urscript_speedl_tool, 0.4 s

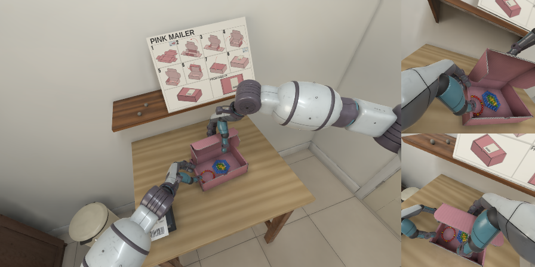R 11 568 501, -17 93 -33, -41 23 88, 95, tips 21 1 153, 30 115 155, 6 117 154. L -100 688 433, 67 65 36, 52 -6 -85, 42, tips 24 -27 153, 31 -89 154, 6 -90 154. Base. Camera 1551, -8 71 70, 99 11 0

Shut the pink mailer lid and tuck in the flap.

speedl(in_tool([0.007, -0.007, 0.030, 0.50, -0.03, 0.16]), a=5) # right
rq_move(46) # right
set_thumb([0.000, -0.003, 0.000]) # right
set_index([0.000, 0.002, 0.000]) # right
set_middle([-0.003, 0.002, 0.000]) # right
speedl(in_tool([0.000, 0.000, 0.000, 0.00, 0.00, 0.00]), a=5) # left
rq_move(161) # left
set_thumb([0.000, 0.000, 0.000]) # left
set_index([0.000, 0.000, 0.000]) # left
set_middle([0.000, 0.000, 0.000]) # left
set_base([0.000, 0.000, 0.000])
